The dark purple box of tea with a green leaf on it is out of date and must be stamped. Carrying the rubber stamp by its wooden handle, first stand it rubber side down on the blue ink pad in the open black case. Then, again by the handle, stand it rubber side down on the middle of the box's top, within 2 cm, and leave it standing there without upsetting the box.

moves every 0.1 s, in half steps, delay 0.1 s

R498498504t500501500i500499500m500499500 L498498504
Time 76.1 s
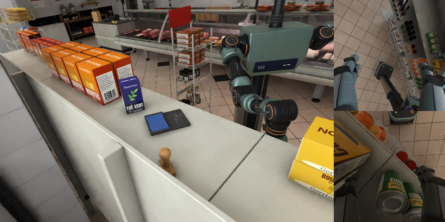C533 R580652381500600500600500501126t500425646i512574647m488574647e580620456 L765550470486590459412470463126t500575645i512426647m488426647e771555548

R502494498494502501500t500509500i500491500m500491500
R507488491487504506500t500512500i500488500m500488500
R514478486478506511500t500511500i500489500m500489500
R520468482472508515500t500508499i500490499m500490499 L498498504
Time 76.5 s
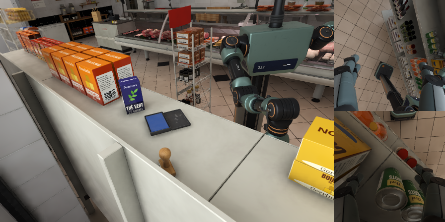C533 R582651380497600494600503499112t500435646i512564647m488564647e581621457 L765550470486590459412470463126t500575645i512426647m488426647e771555548

R524456485466510514500t500507500i500489500m500489500
R523442491466512516500t500506500i500489500m500489500
R522424501466514516500t500506500i500488500m500488500
R521406511466516516500t500507500i500489500m500489500
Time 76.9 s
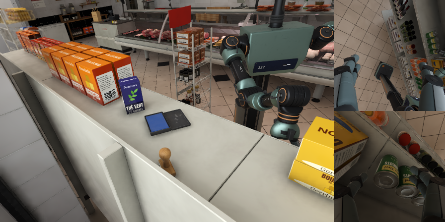C533 R586641376485595472599512490092t500443646i512552647m488552647e589626460 L766550470486590459412470463126t500575645i512426647m488426647e771555548

R516394518466516514500t500507500i500489500m500489500
R509390521470516512500t500508500i500489500m500489500
R492388519472516513500t500509500i500495500m500495500
R472390513474514511500t500509500i500495500m500495500
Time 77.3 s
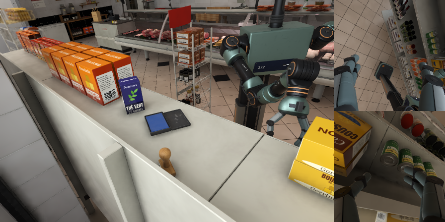C533 R589619379473585454595517475071t500451646i512539647m488539647e600626463 L766550470486590459412470463126t500575645i512426647m488426647e771555548

R449400502477512509500t500509500
R429412491479510505500t500498500i500499500m500499500
R409430485483508504500t500506499i500492499m500492499
R398440479484506502500t500504500i500499500m500499500
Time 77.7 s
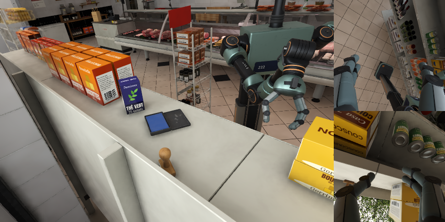C533 R578599378464575444592517465062t500458646i512536647m488536647e599620459 L766550470486590459412470463126t500575645i512426647m488426647e771555548

R394454477486504500500t500507499i500496499m500496499
R390462474488504499500t500503500i500503500m500503500
R388466474490502499500t500501500
R390470474490502499500
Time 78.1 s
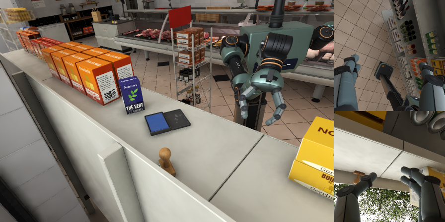C533 R557590372462569439591514460053t500464645i512533646m488533646e581615454 L765550470486590459412470463126t500575645i512426647m488426647e771555548

R390472476488502499500
R386474476488502499500
R384474477488502499500
R384478477488500497500
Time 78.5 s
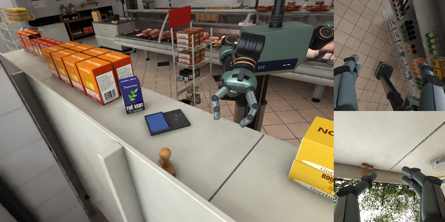C533 R534585366462565434590510458055t500463645i512535646m488535646e563609454 L765550470486590459412470463126t500575645i512426647m488426647e771555548

R386482478486500496500
R384486477486500496500
R396492479488500499500
R406498478488500499500
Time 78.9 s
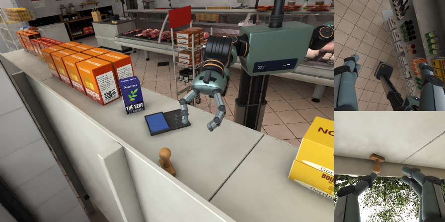C533 R511582360464561429590504457055t500463645i512535646m488535646e548602456 L765550470486590459412470463126t500575645i512426647m488426647e771555548

R424502478490500499500
R442506481490500499500
R465504488
R484502496
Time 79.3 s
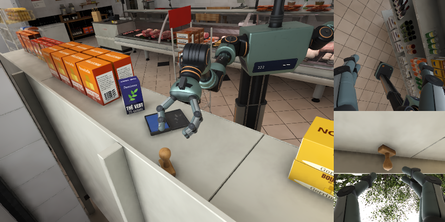C533 R497583355465557425590500457055t500463645i512535646m488535646e541597458 L765550470486590459412470463126t500575645i512426647m488426647e771555548

hold
hold
hold
hold
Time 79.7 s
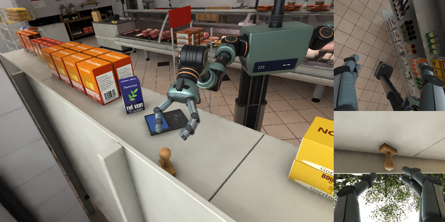C533 R496583355464556425590500457055t500463645i512535646m488535646e540596459 L765550470486590459412470463126t500575645i512426647m488426647e771555548

hold
R500498504
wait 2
R498500504t500501500i500499500m500499500
R491512491t500502500i500498500m500498500
R483524478t500507499i500495500m500495500
R478532467t500502500i500499500m500499500
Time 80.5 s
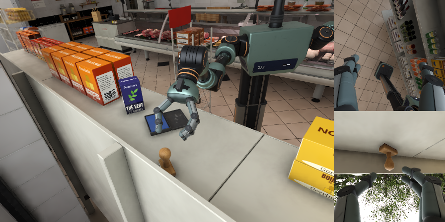C533 R495583354464556425590500457054t500464645i512535646m488535646e540596458 L765550470486590459412470463126t500575645i512426647m488426647e771555548

R478534465498500500500t500509498i500493499m500493499
R482528467t500502500i500497500m500497500
R487518478t500506499i500495499m500495499
R493508489t500512497i500490498m500490498
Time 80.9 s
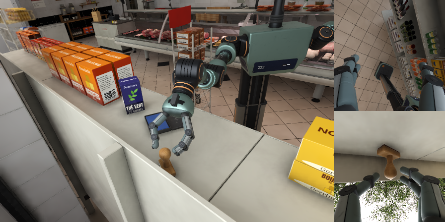C533 R491590346465556425590500457042t500471644i512530646m488530646e542590457 L765550469486590459412470463126t500575645i512426647m488426647e771555548

Rt500502500i500498500m500498500
R500498504t500496501i500502501m500502501
Rt500499503i500500502m500500502
Rt500508502i500490501m500490501
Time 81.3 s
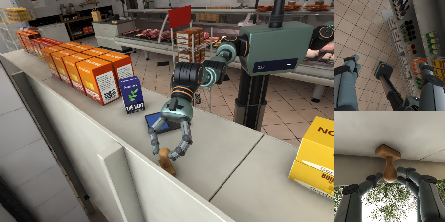C533 R490591345465555425590500457034t500475644i512526646m488526646e543587456 L765550470486590459412470463126t500575645i512426647m488426647e771555548

Rt500506499i500495499m500495499
Rt500502500i500498500m500498500
Rt500504499i500497499m500497499
Rt500514496i500489497m500489497
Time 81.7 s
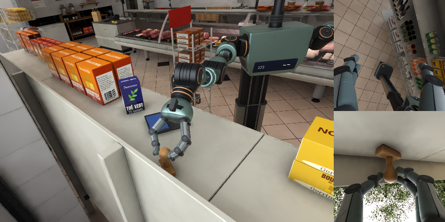C533 R490592345464556425590500457027t500478645i512522646m488522646e543587456 L765550470486590459412470463126t500575645i512426647m488426647e771555548

Rt500523491i500482494m500482494
Rt500527487i500478492m500478492
Rt500525488m500480493
Rt500524489i500480493m500481493
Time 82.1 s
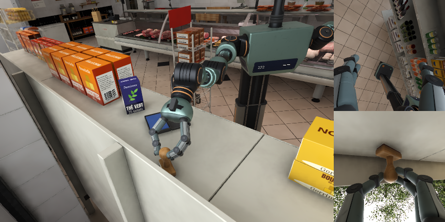C533 R490592345464556425590500457021t500481645i512520646m488519646e543587456 L765550470486590459412470463126t500575645i512426647m488426647e771555548

R499496506t500523489i500482493m500482493
R501482510t500522490i500482494m500483494
R499466520t500521491
R497450542i500483494m500484494
R490448565
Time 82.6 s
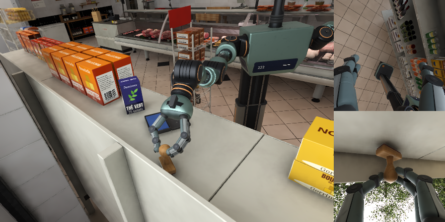C533 R490588346464555425590500457021t500481645i512520646m488519646e542587457 L765550469486590459412470463126t500575645i512426647m488426647e771555548

R483454591t500520491
R477468604500502498500
R476480612
R476486614500502500500
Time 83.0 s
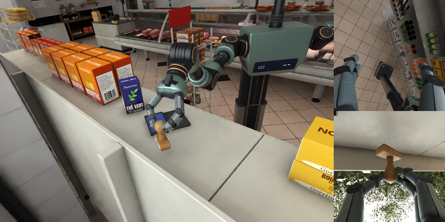C533 R487580362464555425590500457021t500481645i512520646m488519646e534597463 L765550470486590459412470463126t500575645i512426647m488426647e771555548

R480496612500502500500
R482504609500504498500
R486514599500504498500
R490520583500504500500
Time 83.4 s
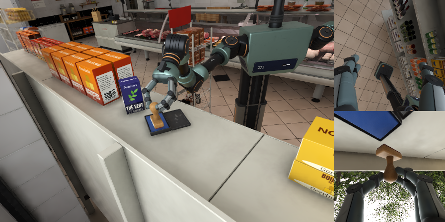C533 R483579384462555426589500454021t500481645i512520646m488519646e518605480 L765550470486590459412470463126t500575645i512426647m488426647e771555548

R495528560
R497530538502502498500
R500520516
hold
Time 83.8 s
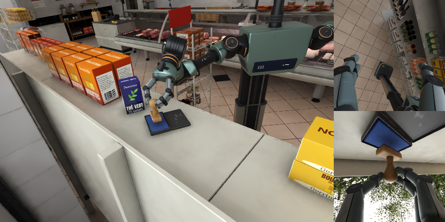C533 R481584397460555427588500452021t500481645i512520646m488519646e506603500 L765550470486590459412470463126t500575645i512426647m488426647e771555548

hold
hold
hold
hold
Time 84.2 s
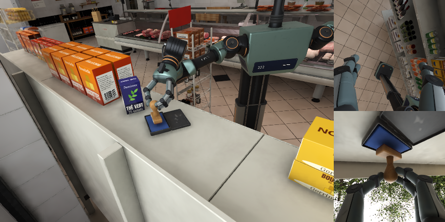C533 R481585397461556427588500452021t500481645i512520646m488519646e506603501 L765550469486590459412470463126t500575645i512426647m488426647e771555548

R499496508
R499496508
hold
hold
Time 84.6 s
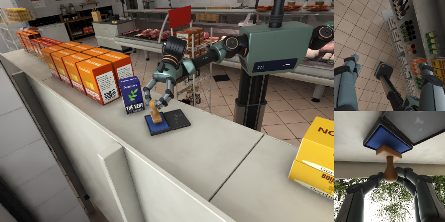C533 R481585398461556427588500452021t500481645i512520646m488519646e505602502 L765550470486590459412470463126t500575645i512426647m488426647e771555548

hold
R500500502
R500504500
R500508498
R500508498
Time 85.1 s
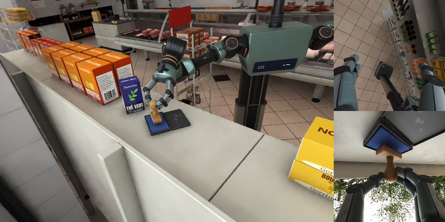C533 R481586397461556427588500452021t500481645i512520646m488519646e505602502 L765550470486590459412470463126t500575645i512426647m488426647e771555548

R500508498
R500508500
R500510502
R500508504
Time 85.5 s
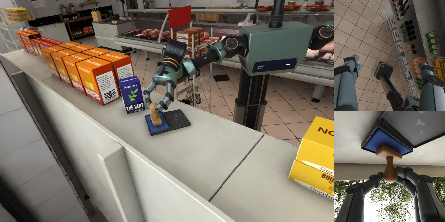C533 R481588396461556427588500452021t500481645i512520646m488519646e505603502 L765550470486590459412470463126t500575645i512426647m488426647e771555548

R500498504
hold
hold
hold
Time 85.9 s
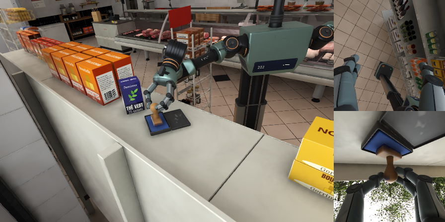C533 R481588396461556427588500452022t500481645i512520646m488519646e505603502 L765550470486590459412470463126t500575645i512426647m488426647e771555548

hold
hold
Rt500517493i500486495m500487496
Rt500507497i500494498m500494498
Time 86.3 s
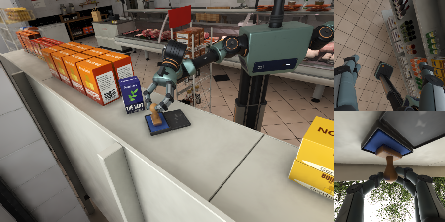C533 R481588396461556427588500452022t500481645i512520646m488520646e505603502 L765550470486590459412470463126t500575645i512426647m488426647e771555548

Rt500499500i500501500m500501500
Rt500498500i500502500m500502500
Rt500497500i500503500m500503500
Rt500497500i500504500m500504500
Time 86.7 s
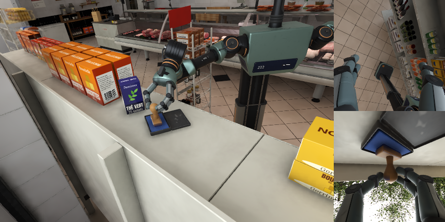C533 R481588396461556427588500452026t500479645i512522646m488522647e505603502 L765550470486590459412470463126t500575645i512426647m488426647e771555548

Rt500493500i500506500m500506500
Ri500504500m500504500
Rm500503500
hold
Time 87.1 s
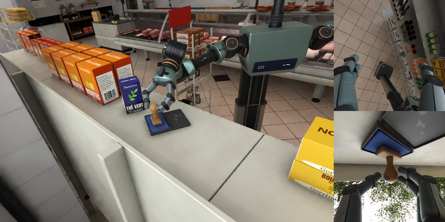C533 R481588396461556427588500452037t500473645i512527647m488527647e505603502 L765550470486590459412470463126t500575645i512426647m488426647e771555548

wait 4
R502498500
hold
hold
hold
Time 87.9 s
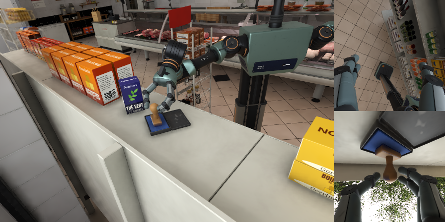C533 R481588396461556427588500452039t500472645i512527647m488527647e506604502 L765550470486590459412470463126t500575645i512426647m488426647e771555548

hold
R498496504506500497500
R498496504513500494500
R500494502517500490500
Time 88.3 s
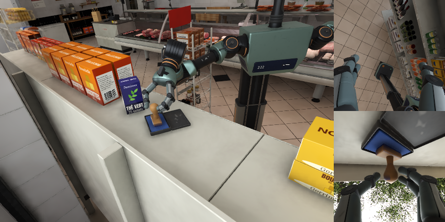C533 R481588396461558429588500452039t500472645i512527647m488527647e506604500 L765550470486590459412470463126t500575645i512426647m488426647e771555548

R502494502517500492500
R502496502511500495500
R501498504
hold
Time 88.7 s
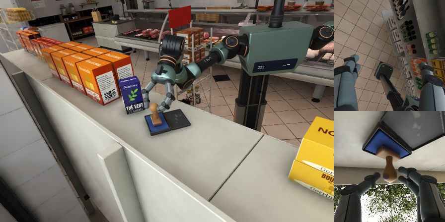C533 R481588396465567434588500453039t500472645i512527647m488527647e511605490 L765550469486590459412470463126t500575645i512426647m488426647e771555548

R499496508500500500500t500504500i500496500m500496500
Rt500511500i500489500m500489500
R500498502t500506499i500495499m500495499
Rt500502500i500498500m500498500
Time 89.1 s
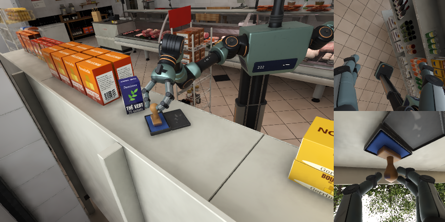C533 R481588397465567435588500453028t500477645i512522647m488522647e511605490 L765550470486590459412470463126t500575645i512426647m488426647e771555548

Rt500502500i500498500m500498500
Rt500513496i500490497m500490497
Rt500523491i500482494m500482494
Rt500527487i500479491m500479491
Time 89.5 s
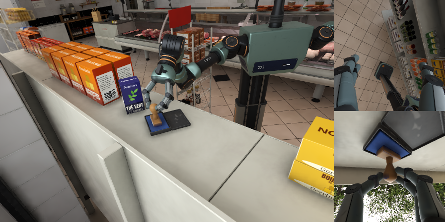C533 R481588396465567435588500453023t500480645i512520646m488520646e511605490 L765550470486590459412470463126t500575645i512426647m488426647e771555548

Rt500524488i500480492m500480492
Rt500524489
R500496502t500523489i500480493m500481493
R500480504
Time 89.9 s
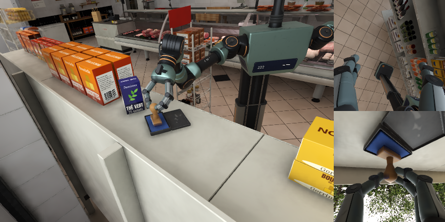C533 R481588396465567435588500453021t500481644i512519646m488519646e511605490 L765550470486590459412470463126t500575645i512426647m488426647e771555548

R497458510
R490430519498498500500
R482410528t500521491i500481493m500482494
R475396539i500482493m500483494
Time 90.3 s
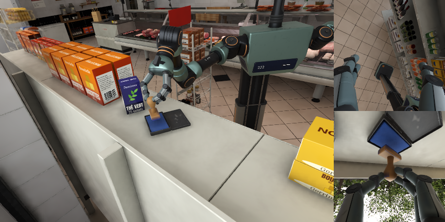C533 R480578398465567434588500453020t500482644i512519646m488518646e512602487 L765550469486590459412470463126t500575645i512426647m488426647e771555548

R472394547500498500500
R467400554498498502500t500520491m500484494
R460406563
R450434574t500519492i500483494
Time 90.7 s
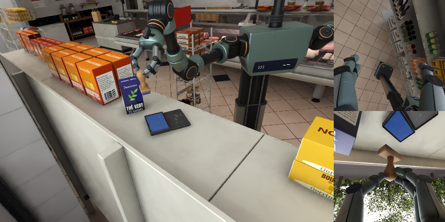C533 R473557407466566433589500454020t500482644i512519646m488518646e514589480 L765550470486590459412470463126t500575645i512426647m488426647e771555548

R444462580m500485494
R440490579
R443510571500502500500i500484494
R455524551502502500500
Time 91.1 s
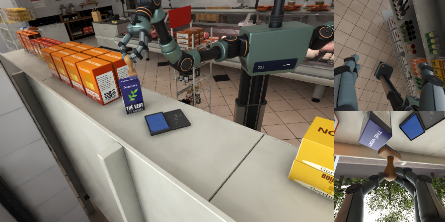C533 R462551423466566433589500454020t500481644i512519646m488518646e510582487 L765550470486590459412470463126t500575645i512426647m488426647e771555548

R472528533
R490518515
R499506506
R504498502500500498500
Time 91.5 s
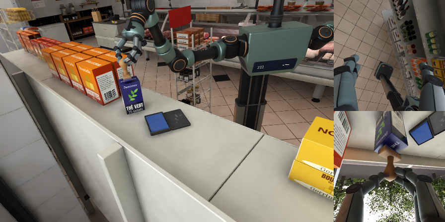C533 R456556428465566434589500454020t500481644i512519646m488518646e504584498 L765550470486590459412470463126t500575645i512426647m488426647e771555548

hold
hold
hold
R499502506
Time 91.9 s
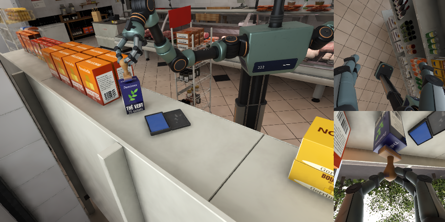C533 R457556428466567434589500454020t500481644i512519646m488518646e504584498 L765550469486590459412470463126t500575645i512426647m488426647e771555548

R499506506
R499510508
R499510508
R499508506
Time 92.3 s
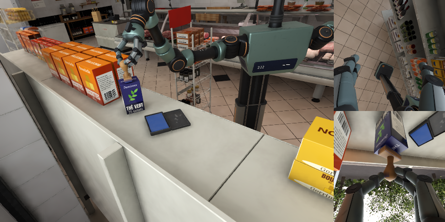C533 R456558429465567434588500453020t500482644i512519646m488518646e503585501 L765550470486590459412470463126t500575645i512426647m488426647e771555548

R502496502
hold
hold
hold
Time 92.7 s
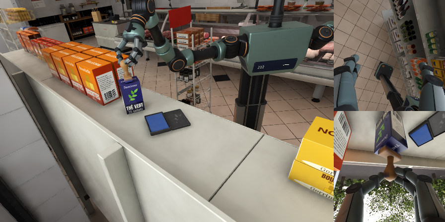C533 R456557429466567434589500454020t500482644i512519646m488518646e503585501 L765550470486590459412470463126t500575645i512426647m488426647e771555548

hold
R501498506
Rt500514495i500487496m500488496
Rt500505499i500496499m500496499
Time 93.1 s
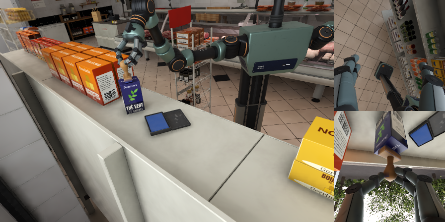C533 R456557429466567434589500454020t500481644i512519646m488518646e503585501 L765550470486590459412470463126t500575645i512426647m488426647e771555548

Rt500499500i500501500m500501500
Rt500498500i500502500m500502500
Rt500497500i500503500m500503500
R500498504t500496500i500504500m500504500
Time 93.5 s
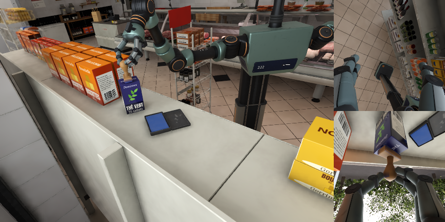C533 R456558429466567434589500454025t500479645i512521647m488521646e503585502 L765550470486590459412470463126t500575645i512426647m488426647e771555548

Rt500493500i500507500m500507500
Ri500505500
Rm500504500
hold
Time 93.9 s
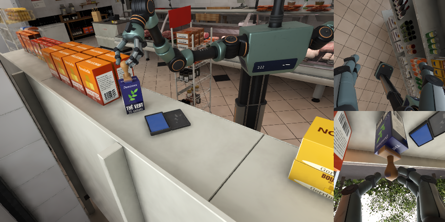C533 R456558429466567434589500454037t500473645i512527647m488527647e503585502 L765550470486590459412470463126t500575645i512426647m488426647e771555548

hold
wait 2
R506490513t500491500i500509500m500509500
R511478524498498502500t500484500i500516500m500516500
R520464537496498503500
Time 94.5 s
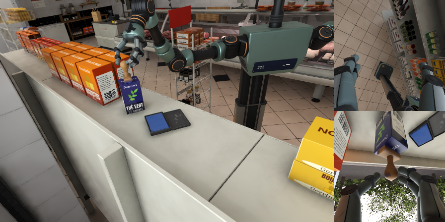C533 R457557429466567434589500454041t500471645i512528647m488529647e503585502 L765550470486590459412470463126t500575645i512426647m488426647e771555548

R528454548494500503500t500491500m500509500
R536448551491500505500
R540448549491500505500
R537454541491500505500
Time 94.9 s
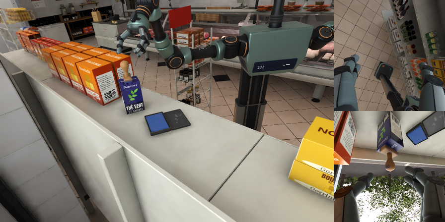C533 R461549437464563431589500454069t500457645i512542647m488542647e501582509 L765550470486590459412470463126t500575645i512426647m488426647e771555548

R531464528494500503500
R518480514496500501500
hold
R500500502
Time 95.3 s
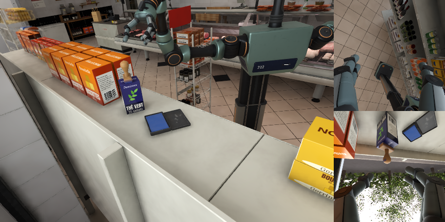C533 R468541444462559428589500454069t500456645i512543647m488542647e500581512 L765550470486590459412470463126t500575645i512426647m488426647e771555548

hold
hold
hold
hold
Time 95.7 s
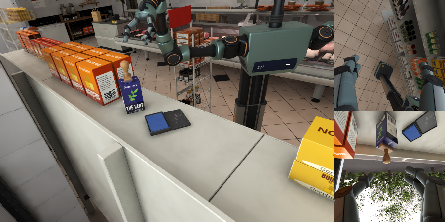C533 R468542443462559428589500454069t500456645i512543647m488542647e500581513 L765550470486590459412470463126t500575645i512426647m488426647e771555548

hold
hold
hold
hold
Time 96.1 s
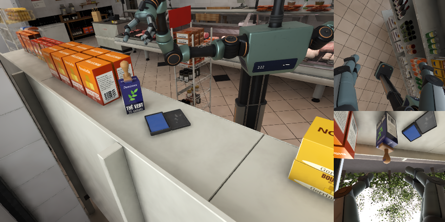C533 R468541443462559428589500454069t500456645i512543647m488542647e500581513 L765550470486590459412470463126t500575645i512426647m488426647e771555548

hold
hold
hold
hold
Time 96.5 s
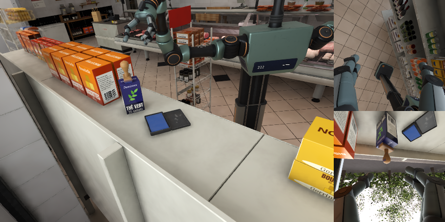C533 R468542443462559428589500454069t500456645i512543647m488542647e500581513 L765550470486590459412470463126t500575645i512426647m488426647e771555548

done
